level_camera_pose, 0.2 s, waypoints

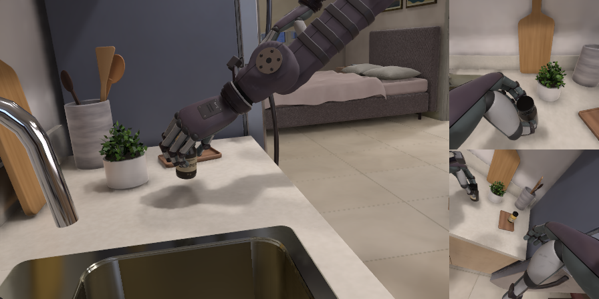R 169 72 1050, 0 100 0, -100 0 10, 114, tips 15 -24 137, 21 109 141, 4 109 141, -13 110 136, -28 111 118. L -96 209 762, -36 81 46, 87 11 49, 35, tips 15 -15 139, 21 -65 141, 4 -65 141, -12 -59 136, -27 -62 121. Camera 288, -2 27 96, 100 8 0
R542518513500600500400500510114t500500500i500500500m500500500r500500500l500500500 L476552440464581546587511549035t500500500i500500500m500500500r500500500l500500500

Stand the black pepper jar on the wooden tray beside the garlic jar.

R542518512500600500400500510114 L476551441464582546587512548021t501488498i499508498m500505498r500499500l500499500
